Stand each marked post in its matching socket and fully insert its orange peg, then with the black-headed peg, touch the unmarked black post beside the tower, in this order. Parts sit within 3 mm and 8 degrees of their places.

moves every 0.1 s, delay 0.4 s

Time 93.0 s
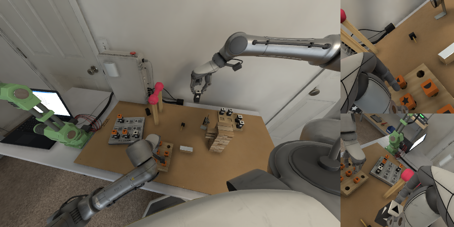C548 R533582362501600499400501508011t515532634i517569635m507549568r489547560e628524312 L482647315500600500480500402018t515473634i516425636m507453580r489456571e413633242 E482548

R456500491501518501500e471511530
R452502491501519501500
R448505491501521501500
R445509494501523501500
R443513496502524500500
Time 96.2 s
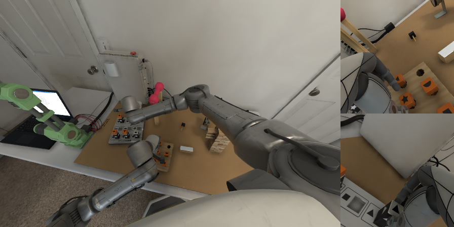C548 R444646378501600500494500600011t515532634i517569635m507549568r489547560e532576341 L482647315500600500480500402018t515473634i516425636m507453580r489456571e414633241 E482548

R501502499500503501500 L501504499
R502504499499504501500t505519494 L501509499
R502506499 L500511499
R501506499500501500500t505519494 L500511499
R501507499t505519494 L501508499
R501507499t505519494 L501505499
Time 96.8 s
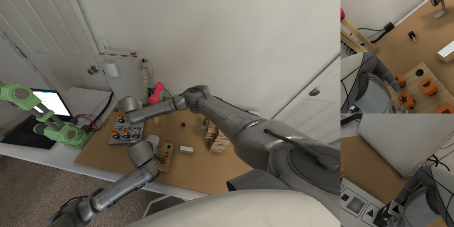C548 R444647378500600500496500600011t515532634i517569635m507549568r489547560e532577341 L482649315500600500480500402018t515473634i516425636m507453580r489456571e414633241 E482548

R501507499t505519494 L501502499
R501505500t505519494i502482494
Rt505519494
R501501499t505519494
Rt505519495
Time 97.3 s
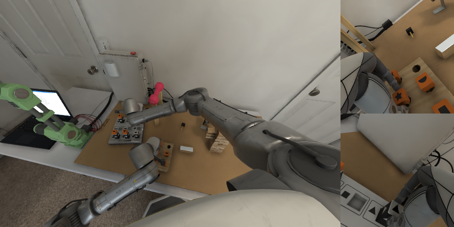C548 R444651378500600499498501600011t515532634i517569635m507549568r489547560e532579340 L482653315500600500480500402018t515473634i516425636m507453580r489456571e413634239 E482548

Rt505519495
Rt504514496i502487496 Lt500498500i500502500
R501500499t501505499i500496499 Lt501495500i500506500
Rt500499500i500501500 L500500500
R501499499 Lt501496500i500506500
Rt500499500 L501501499t500501500i500502500
R501498500i500501500 L501500499t500494499i501508498m500500499
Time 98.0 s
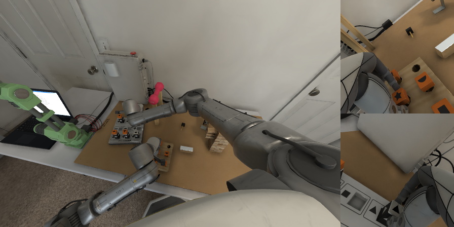C548 R444652378500600500498500600011t515531634i516569635m507548568r489547560e531580340 L482654315500600500480500402016t515472634i516426636m507453580r489456571e413634239 E482548

R500496500t500497500i500503500 L501498499t501486496i502514495m500500496r500500497
R500489499e499492503 L500489499t502481494i503518494
R501479499e501487506 L500480499t502481494i503516494m500500497r500500497
R502464504500502500500m500499505r500498504e502480508 L501475499t502481494i503517494m500500497r500500497
R503453509500504500500m500499506r500497507e502475509 L501474500t501482494m500500497r500500497
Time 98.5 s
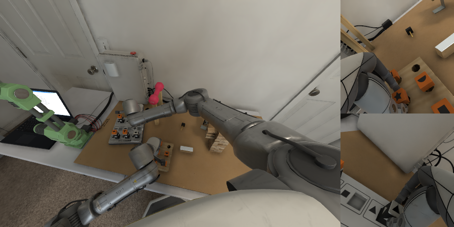C548 R444652378500600499498501600015t515529634i516572635m507548568r489547560e532580340 L482654315500600500480500402010t515469634i517432635m507453579r489456571e413634238 E482548

R506445517500506500500m500500506r500497507e501469510 L497477504499499501500t501482494m500500497r500499497
R510443524500509499500m499501504r500499506 L492481510499497500500t501482495m500500497r500499497
R514443529499511499500m499501504r500500504 L483484520500495500500t501482494m500500497r500499497
R517446531499512500500m500500502 L473484529500493500500t502482494m500500497r500499497e489488518
R520448533500512500500m500500502 L464486535500492501500t502481494m500500497e484485518
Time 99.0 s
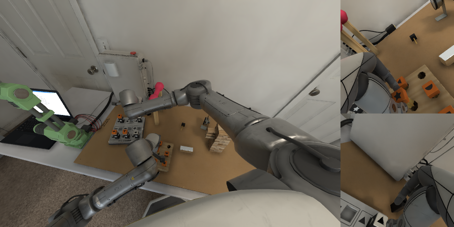C548 R445635381499600500502500600018t515527634i516574635m507547573r489544566e533572343 L482643315500600501480501402009t516468634i517433635m507452573r489456565e414633243 E482548

R524450533500512499500m500500502r500500501 L458487537501492501500t502482494m500499498r500499498e482485515
R529452532500512499500m500500502 L455489536501492500500t502482494e480486512
R533454531501512500500m500500502 L455490533501493500500t502482494
R539457529501511500500 L459492527501494500500t502482495
R545460527500510499500m500499501e517477503 L466494520501495500500t502482495
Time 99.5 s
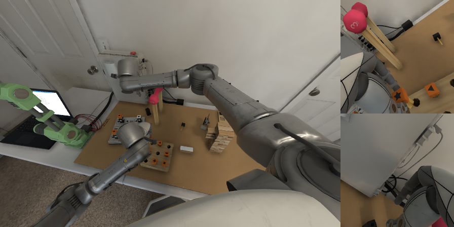C548 R453607397499600499522501598018t515527634i516575635m507548577r489544571e534556347 L469635329500600499491499400009t516468634i517433635m507452569r489454561e411628251 E482548

R550465523500509499500e524480503 L477496513501496501500t502482495
R555470519500508500500m500500501e532483502 L487498507501497501500t502481494
R559477513500506500500 L494505502t502481494
R562482509500504500500 L499511500t502481494
R564489504 L500509499t502481494
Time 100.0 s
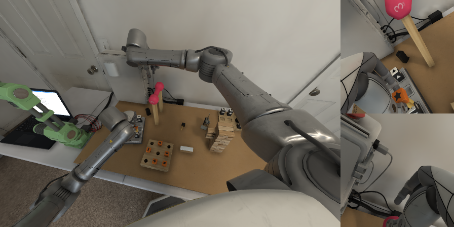C548 R473584413500600499541501591018t515527634i516575635m507547580r489544571e542543349 L448631343500600500503500400010t516468634i517433635m507451568r489454560e402622255 E482548

R565495501e553498493 Lt502481494
R564500497500499499500e554498489 Lt502481494
R564504493 Lt502481494
R563508491500498500500 L500499499500499500500t502481494
R563510490500497500500 Lt502481494
